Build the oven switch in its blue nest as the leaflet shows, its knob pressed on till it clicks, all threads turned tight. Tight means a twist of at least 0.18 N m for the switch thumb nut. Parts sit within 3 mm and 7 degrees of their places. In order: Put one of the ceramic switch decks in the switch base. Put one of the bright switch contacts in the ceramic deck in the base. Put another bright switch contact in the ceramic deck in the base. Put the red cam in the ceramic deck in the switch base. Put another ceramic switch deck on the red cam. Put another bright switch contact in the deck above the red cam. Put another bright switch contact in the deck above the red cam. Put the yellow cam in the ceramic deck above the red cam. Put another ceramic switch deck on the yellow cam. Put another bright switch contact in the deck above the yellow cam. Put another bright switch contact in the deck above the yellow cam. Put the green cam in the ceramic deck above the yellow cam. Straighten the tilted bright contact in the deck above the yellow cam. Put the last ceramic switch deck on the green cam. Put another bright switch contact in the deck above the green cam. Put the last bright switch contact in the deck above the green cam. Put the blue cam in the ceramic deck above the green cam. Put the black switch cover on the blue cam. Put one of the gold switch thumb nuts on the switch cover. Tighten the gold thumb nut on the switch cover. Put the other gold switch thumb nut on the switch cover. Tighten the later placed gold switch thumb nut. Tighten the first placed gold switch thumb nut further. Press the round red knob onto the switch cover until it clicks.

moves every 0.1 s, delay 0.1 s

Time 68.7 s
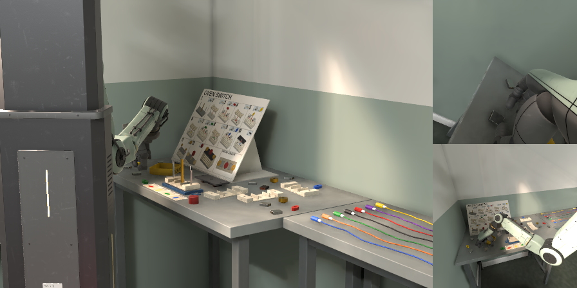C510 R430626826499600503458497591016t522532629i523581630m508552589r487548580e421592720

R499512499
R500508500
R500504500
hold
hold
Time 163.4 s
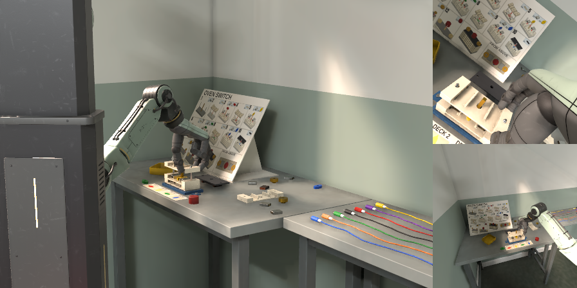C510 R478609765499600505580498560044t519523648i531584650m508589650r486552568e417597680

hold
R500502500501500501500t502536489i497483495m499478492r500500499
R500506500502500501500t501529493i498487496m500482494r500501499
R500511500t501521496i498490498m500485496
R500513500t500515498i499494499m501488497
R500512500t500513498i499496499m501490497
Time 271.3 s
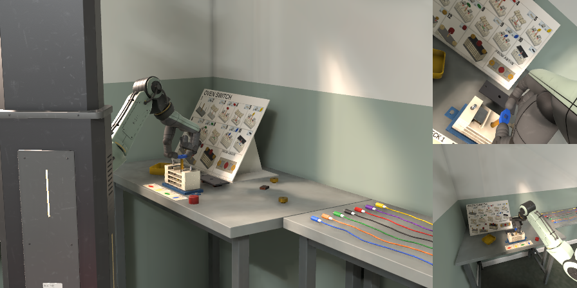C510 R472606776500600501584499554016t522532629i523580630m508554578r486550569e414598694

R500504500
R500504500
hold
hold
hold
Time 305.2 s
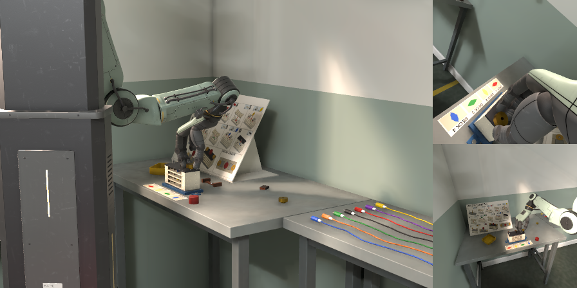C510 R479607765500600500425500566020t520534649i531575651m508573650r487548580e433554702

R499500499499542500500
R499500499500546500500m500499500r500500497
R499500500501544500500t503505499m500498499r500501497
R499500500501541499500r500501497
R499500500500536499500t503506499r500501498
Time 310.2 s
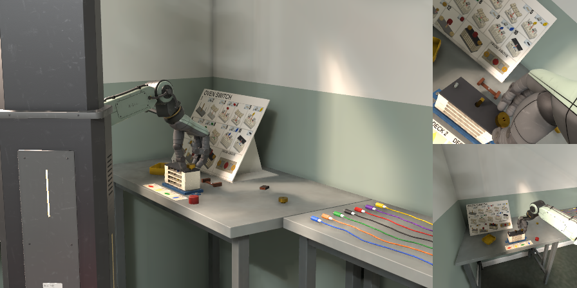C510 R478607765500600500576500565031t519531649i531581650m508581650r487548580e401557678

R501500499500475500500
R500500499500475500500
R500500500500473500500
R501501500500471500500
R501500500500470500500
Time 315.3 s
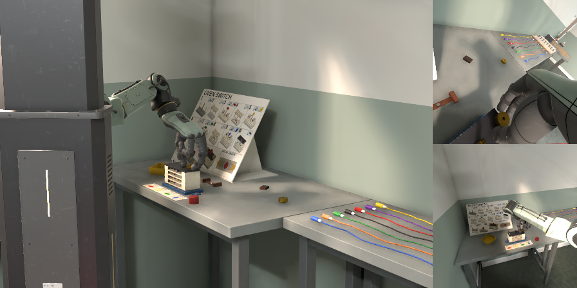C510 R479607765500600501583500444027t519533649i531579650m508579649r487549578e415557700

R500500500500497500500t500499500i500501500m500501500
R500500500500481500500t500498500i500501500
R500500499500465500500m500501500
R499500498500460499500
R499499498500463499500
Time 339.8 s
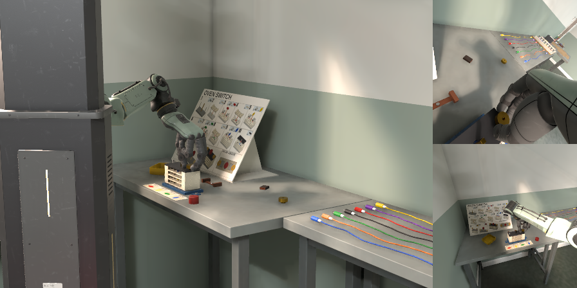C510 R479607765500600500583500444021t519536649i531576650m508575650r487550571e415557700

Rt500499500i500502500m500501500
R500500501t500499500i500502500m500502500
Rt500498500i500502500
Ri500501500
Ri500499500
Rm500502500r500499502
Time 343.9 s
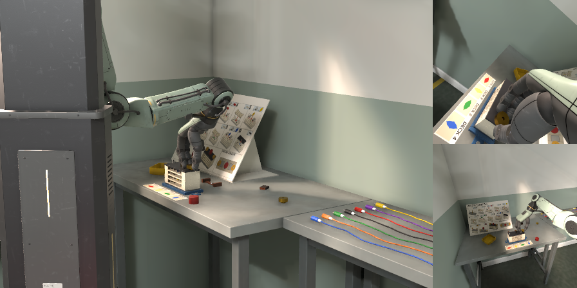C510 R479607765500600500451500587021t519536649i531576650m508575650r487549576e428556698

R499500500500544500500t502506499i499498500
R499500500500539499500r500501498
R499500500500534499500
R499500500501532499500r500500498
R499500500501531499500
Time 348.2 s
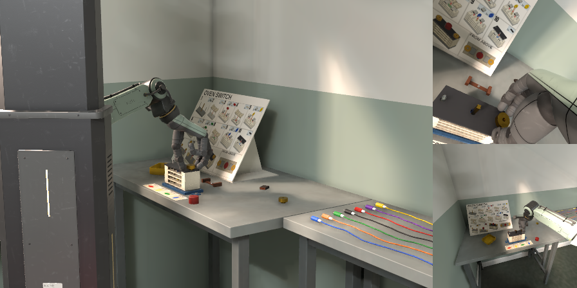C510 R479607765499600500591501541031t520531649i530581650m508582650r487549579e403557679

R500500500501475500500
R500500500500475500500
R501500499500475499500
R501500499500475500500
R500500500500475500500
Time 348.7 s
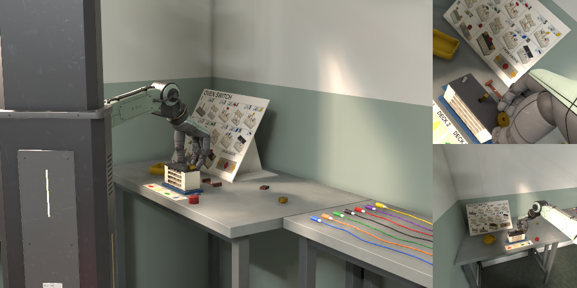C510 R479607765500600500562500579031t520531649i530581650m508581650r487549579e401557680

R500500500500473500500
R501501499500470500500
R501500500500469500500
R501500500500468501500t500503500i500497500m500497500
R501500500499464501500t500506500i500495500m500494500
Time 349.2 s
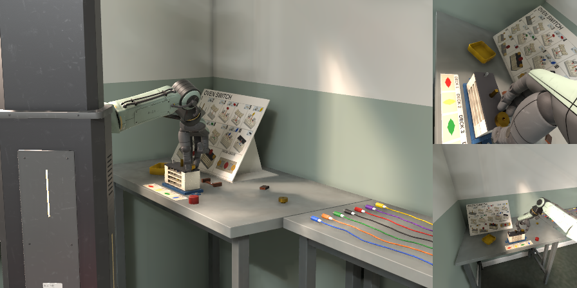C510 R479607765500600500513499599031t520531649i530581650m508581650r487549579e408558687

R500500500499460500500i500494500m500494500
R501500500499456500500t500505500i500494500m500494500
R501500500499453501500t499500500i500494500m500499500
R501500501499458501500t499503499i500498499m500498499
R501500501499477501500t499507498i500498499m500496498r500500498
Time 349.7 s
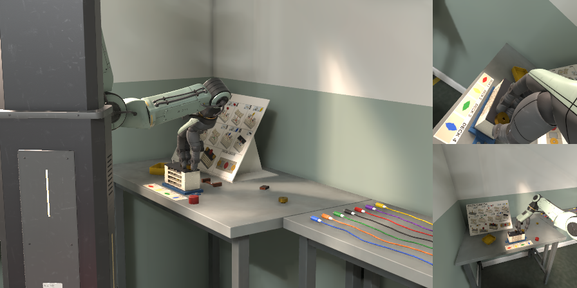C510 R479607765500600501440500580020t521535650i531574651m508576651r487549579e428555699

R500500500499500500500r500500496
R499500499499525500500m500497499
R499500500499542500500i499497499r500500496
R499500500500546500500r500500497
R500501500500544500500
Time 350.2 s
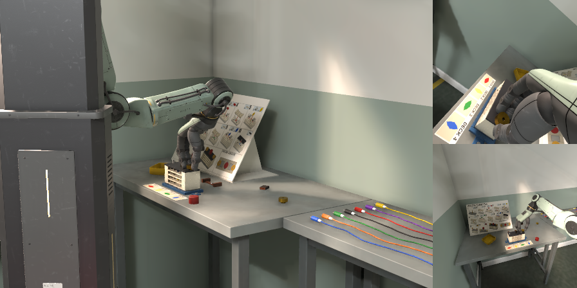C510 R479607765499600500451500587020t520536649i531574650m509576650r487549575e425556697

R500500500500541500500i500498499r500501498
R500500500500536499500
R500500500500532499500
R499500500500531499500
R500500500500529499500t502506499r500501499
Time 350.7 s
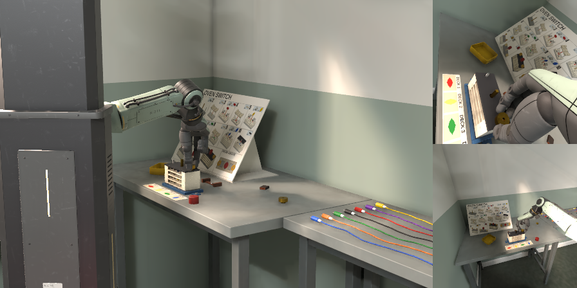C510 R479607765499600500522500597020t519536649i531574650m509576650r487550572e407558686

R500500500500527499500
R499500500500526499500
R499500500500525500500
R500500500500525500500
R500500500500525500500
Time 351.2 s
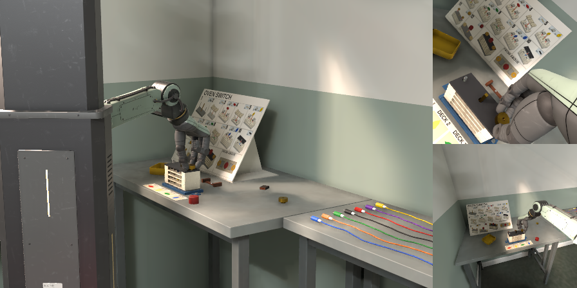C510 R479607765500600500568500574020t520536649i531574650m509576651r487551571e401557679

R499500500500525500500
R499500500500525500500
R499500500500526500500
R500500501500528500500
R500500501500530500500
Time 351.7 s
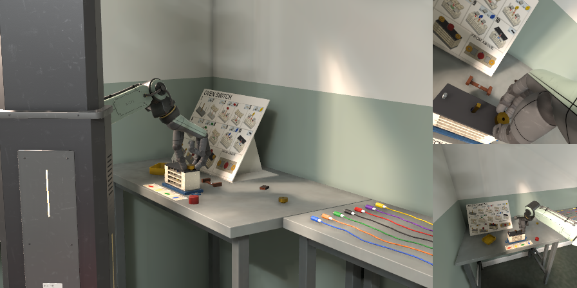C510 R479607765500600500594500534020t520536649i531574650m509576651r487551571e404557679

R500500501500532500500t503506498m499495498
R500501501500533500500
R500501501500537501500
R500500501499542501500
R500500501499534501500t501503500i500499500m500498500
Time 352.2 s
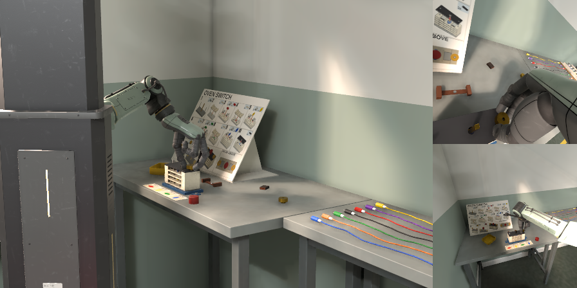C510 R479607765500600501596500472019t521536649i531574650m508575650r487551571e411558691

R500500501499516501500t499500500i500499500m500501500
Rt499499500i500501500
hold
R500500500500500500500t500499500i500502500m500501500
Rt500498500i500502500
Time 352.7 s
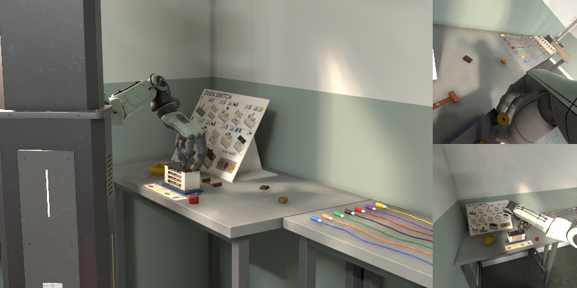C510 R479607765500600500583500444022t521535649i531575650m508577650r487551571e415557700

Rt500497500i500503500m500503500
hold
hold
Rr500500501
Ri500501500r500499504
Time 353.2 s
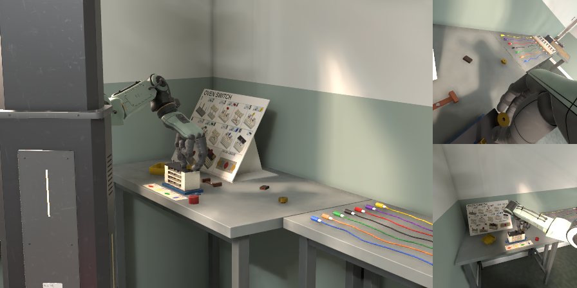C510 R479607765501600500583500444028t520532649i531578650m508580651r487551571e415557700

Rt499500500r500499506
Rm500500499r500499506
Rt499501500r500499504
hold
R499500500500490500500t500499500i500502500m500501500
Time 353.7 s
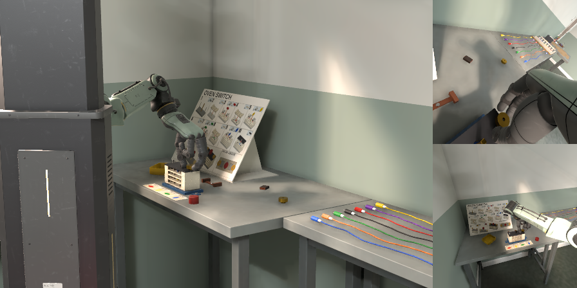C510 R479607765500600500583500444028t520532649i531579650m508580650r487549578e415557700

R499500500500473500500
R500500499500461500500
R500500498500461500500
R499500499501464500500
R500500500501466500500
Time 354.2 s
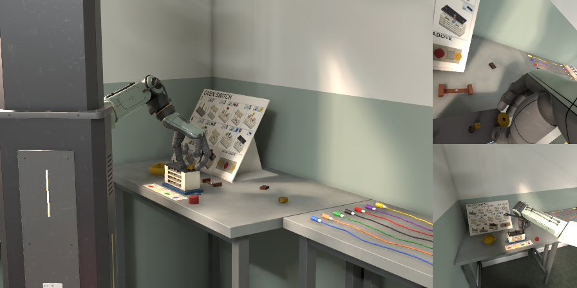C510 R479607765499600500599500490030t520531649i531581650m508581650r487549579e410558688

R500500500501469499500r500500501
R500500499501472499500
R500500499501474499500
R500500499500475500500
R501500500500475500500
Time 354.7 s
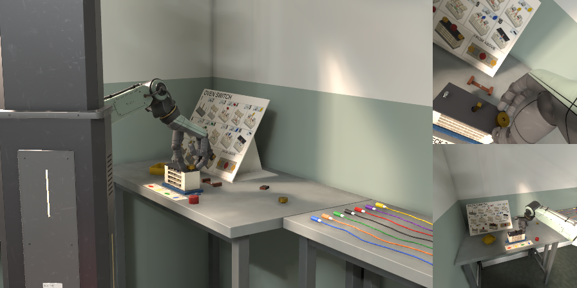C510 R478607765500600500589500545031t520531649i531581650m508581650r487549580e403557678

R501500500501475500500
R500500500501475500500
R500500499500475500500
R501500499500475500500
R501500500500474500500
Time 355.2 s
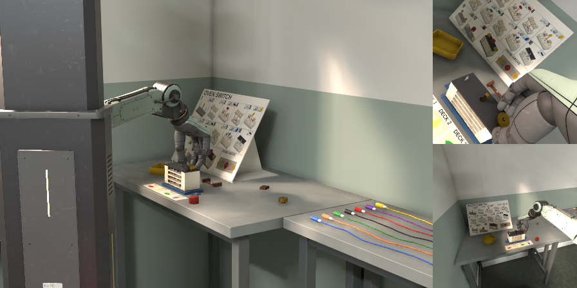C510 R478607765500600500558500581031t520531649i531581650m508581650r487549580e401557680

R500500500500471500500
R500500500500470500500
R501500500500469500500t500501500
R501500500499466500500t500505500i499496500m500496500
R501500500499461500500t500506500i499495500m500495500
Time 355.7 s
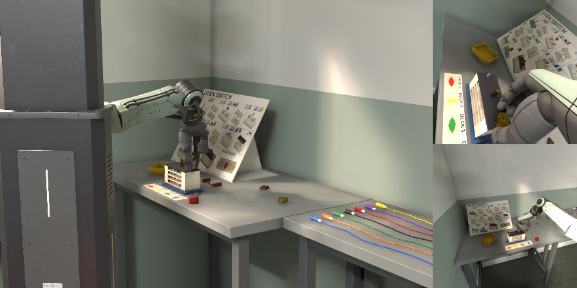C510 R479607765500600501507499600031t520531649i531581650m508581650r487549580e409558688

R501500500499458501500i500495500m500495500
R501500500499455501500t499500500i500495500m500495500
R501500501499453500500i500495500m500495500
R500500501499466501500t500504499i500499500m500500499
R499501499499487501500t500507499i499497499m500500499r500500497
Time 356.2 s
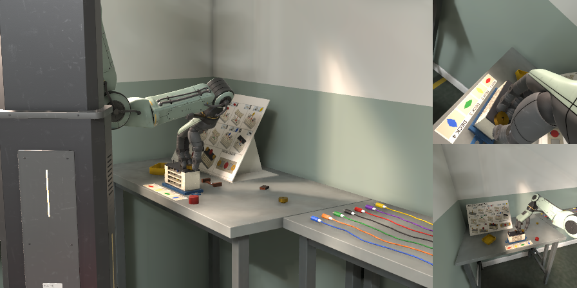C510 R479607765501600501433500574021t520535649i531576651m508574650r487549580e430555700

R499501498499513500500r500500496
R499501498499536500500m500499500
R499500499499546500500t502506499m500498500r500500497
R499500500500546500500t503505499i500496499r500500497
R499501500500543500500r500500497
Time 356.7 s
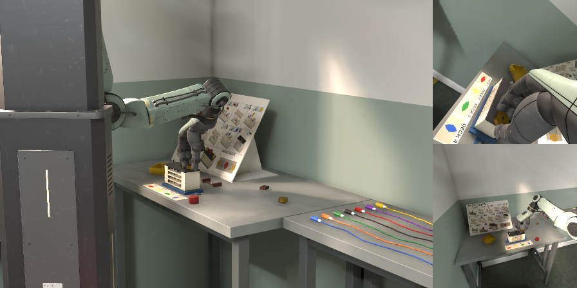C510 R479607765499600499459500591019t518537649i531576650m508574650r487549575e423557696

R498501500500539500500m500498499r500501497
R498500500500535499500
R498500500500532499500
R498500500501531499500
R499500501501529499500
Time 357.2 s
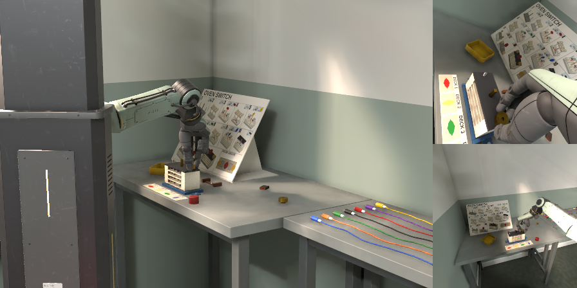C510 R479607765499600499528501596019t518537649i531576650m508574649r487550571e406558685

R499500501500527499500t504506499
R499500501500526499500
R499500501500526499500
R499500501500526500500
R499500502500525500500
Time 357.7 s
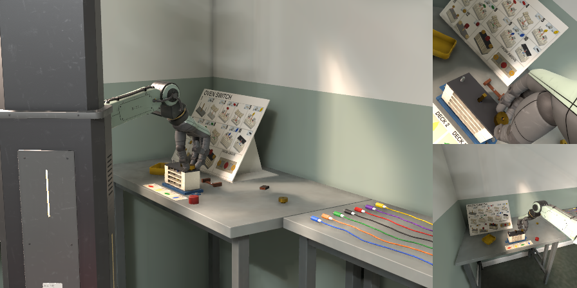C510 R479607764499600500571501570019t518537649i531576650m508574649r487550571e401557679

R499500502500525499500
R499500502500526499500
R499500502500527499500
R499500502500529499500
R499500502500532500500
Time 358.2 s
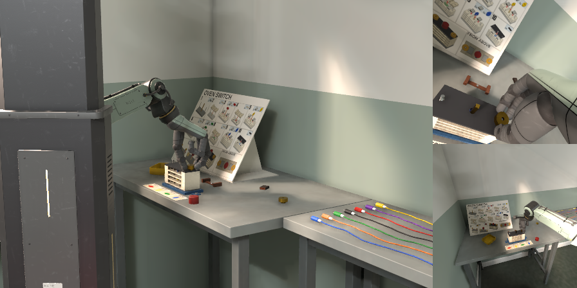C510 R479607764499600500596501529019t517537649i531576650m508574649r487550571e404557680

R500500502500533500500
R500500502500536499500
R500500502500541499500
R500500503500541500500t504504499i499497499
R501500503499526500500t501501500i500499500m500499500
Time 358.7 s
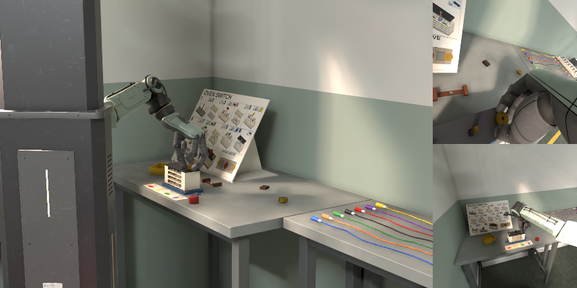C510 R478607764500600501594500465019t517537649i531576650m508574649r487550571e412558693

Rt500499500i500501500m500501500
hold
Rt501499500i500501500
R500500501t501499500i500501500m500501500
Rt501496500i500503500m500503500
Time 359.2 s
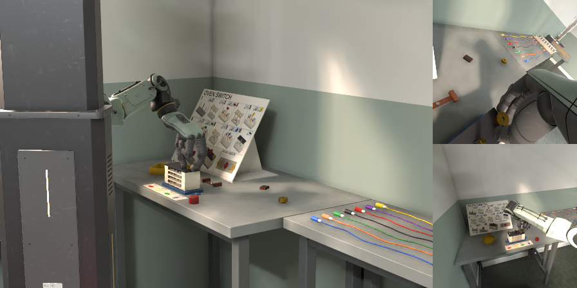C510 R479607765500600500583500444022t516536649i531577650m508576650r487550571e415557700

Rt501495500i500504500m500504500
Rt501495500i500503500
Rt501496500m500501500
Rt500499500m500499500
Rm500499500r500500501
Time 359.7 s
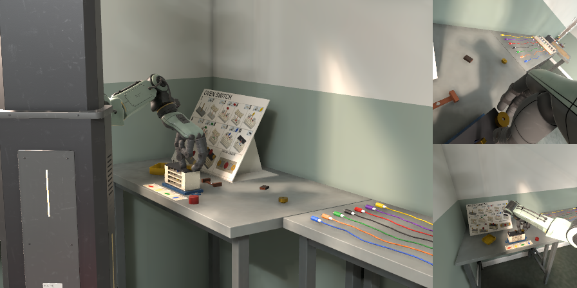C510 R479607765500600500583500444031t518530649i531581650m508580650r487550571e415557700

Rt500501500
hold
Rt500501500
R500500500500498500500t501500500i500501500m500502500r500499502
R500500500500482500500r500499505
R500500499500465500500t501500500i499500500r500499505
R499500498500460500500r500500504
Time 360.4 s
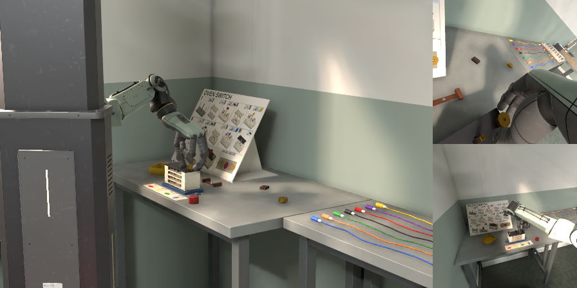C510 R479607766500600500592500461031t519531649i531582650m508581650r487549576e414557698

R499500498501462499500r500500503
R500500499501464499500
R500500500501467500500
R500500500501471500500
R500500499501473499500
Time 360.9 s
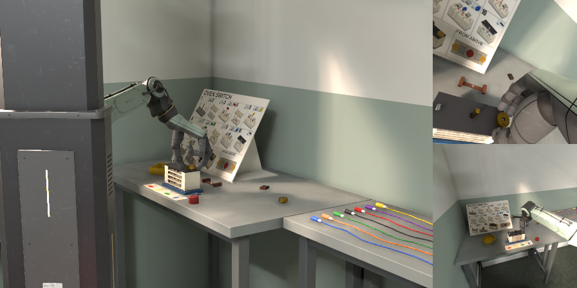C510 R479607765499600500596501527031t519531649i530582650m508581650r487548579e406557681

R500500499500473499500
R500500500500474500500
R500500500501475500500
R501500500501475500500
R501500499500475500500
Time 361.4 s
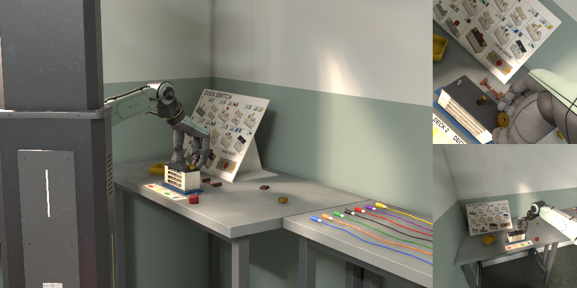C510 R479607765500600500572500570031t519531649i530581650m508581650r487548580e401557678

R500500499500475500500
R500500500500474500500
R500500500500473500500
R501500500500478500500t500504500i500495500m500497500
Rt500506500i500493500m500495500
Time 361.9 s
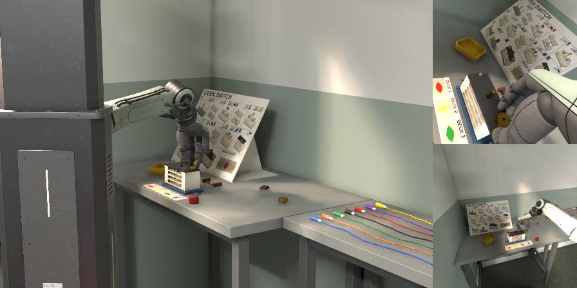C510 R479607765500600501531499595031t519531649i530581650m508581650r487548580e404558684

R500500499i500493500m500495500
R499500499500500500500t500502500i500493499m500495500
Rt500499500i500498499m500495500
R500500500t501505499i500496499m500498499
Rt502519494i499490497m500493496r500500498
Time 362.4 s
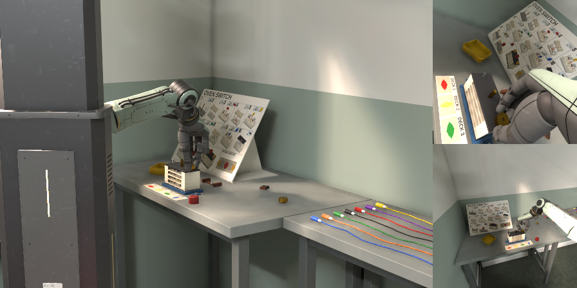C510 R479607765500600501526499597021t519534649i531574650m508574650r487548580e406558685

Rt504531489i498484495m499488494r500500496
R500500500500505500500t503525492i498487496m499490496
R500500500500517500500r500500496
R500499501500526500500m500491496r500500497
R500500501500527500500r500500497
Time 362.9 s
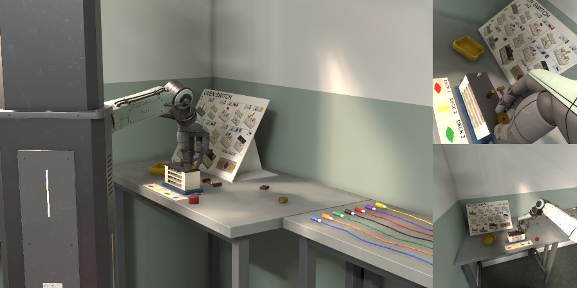C510 R479607765499600500542500591016t518538648i532572650m507573649r487549574e404557683

R500500500500526500500t505524492r500501497
R500499500500518500500t506527490i497487495m500489495r500501497
R500499500500508499500t507524492i497488496m500490496r500501497
Rr500501497
R500499500500500500500t508528490i496486495m499488495
